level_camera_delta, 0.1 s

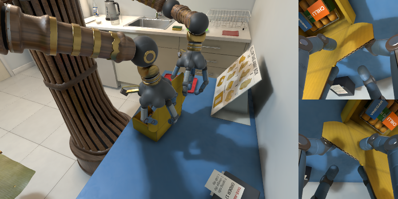R 38 443 464, 21 97 14, 75 -25 61, 65, tips 0 -42 179, 42 0 179, 0 42 179, -42 0 179. L 166 443 628, -8 97 -24, 40 26 88, 64, tips 0 42 179, 42 0 179, 0 -42 179, -42 0 179. Base. Camera 1408, -2 62 78, 100 3 0

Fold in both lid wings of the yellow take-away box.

R499499496504518502501t500500500i500500500m500500500r500500500 L503500502501483504501t500500500i500500500m500499500r499500500 B500500500
